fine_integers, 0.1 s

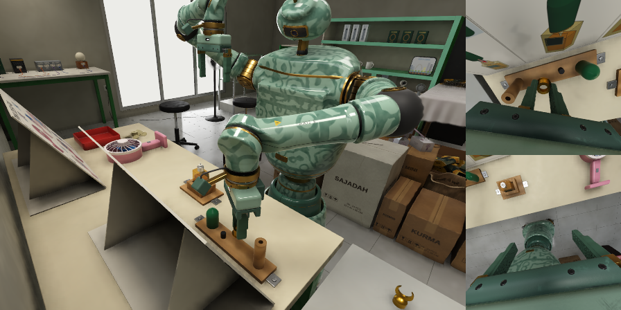R 384 -148 318, 0 0 -100, 0 -100 0, 110. L 617 212 65, 0 1 -100, -50 -87 -1, 24. Base. Camera 912 485 444, -63 -64 -45, -72 69 2
38436,-14756,31830,31411,2,-30,11000,61655,21231,6454,-30254,8041,9,2409,0,0,0

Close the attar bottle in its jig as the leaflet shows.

38435,-14808,31820,31416,2,-17,11000,60458,17283,9343,-30242,8055,69,139,10,-7,0
